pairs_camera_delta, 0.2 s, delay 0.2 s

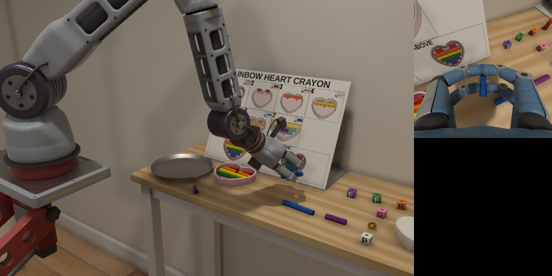R 224 85 1125, 69 48 54, 46 28 -84, 0, tips 18 -8 130, 18 5 130, -18 12 131, -18 -13 131. Base. Camera 535, -3 -94 -33

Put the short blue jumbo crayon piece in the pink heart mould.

position x=-37 y=-8 z=+21 rotation rx=-0.7 ry=+15.8 rz=+9.3 grip=+1 thumb thumb_x=+0 thumb_y=+1 thumb_z=-2 index index_x=+0 index_y=-2 index_z=-2 middle middle_x=+0 middle_y=-3 middle_z=-2 ring ring_x=+0 ring_y=+3 ring_z=-2 | base forward=+0 left=+0 turn_left=+0.0
